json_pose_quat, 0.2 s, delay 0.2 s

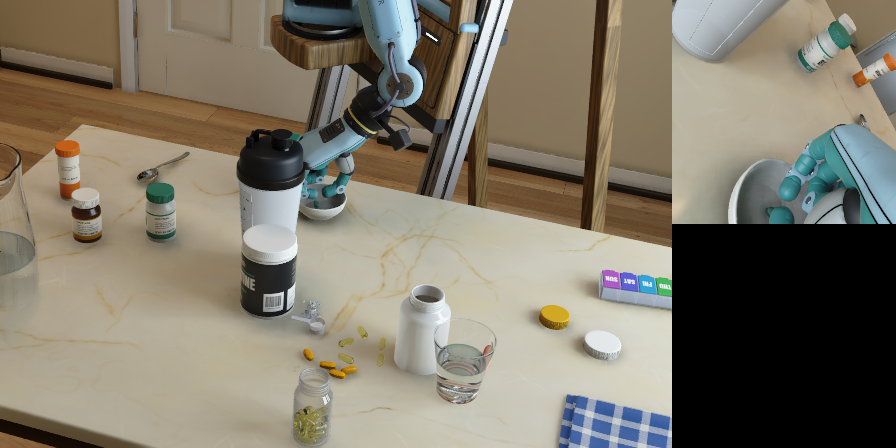R 424 304 28, -3 -15 -99, 98 -22 0, 0, tips 17 36 106, 19 57 107, 6 44 67, -10 41 60, -21 40 54. Camera 1159 1607 906, -43 -73 -53, -88 47 7
{"arm": {"position": [0.424, 0.304, 0.028], "rotation": [0.048, 0.777, 0.624, -0.059], "gripper": 0.000, "thumb": [0.017, 0.036, 0.106], "index": [0.019, 0.057, 0.107], "middle": [0.006, 0.044, 0.067], "ring": [-0.010, 0.041, 0.060], "little": [-0.021, 0.040, 0.054]}}

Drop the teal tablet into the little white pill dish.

{"arm": {"gripper": 0.006, "thumb": [0.017, 0.031, 0.106], "index": [0.018, 0.062, 0.108], "middle": [0.006, 0.044, 0.073], "ring": [-0.010, 0.040, 0.065], "little": [-0.021, 0.039, 0.059]}}
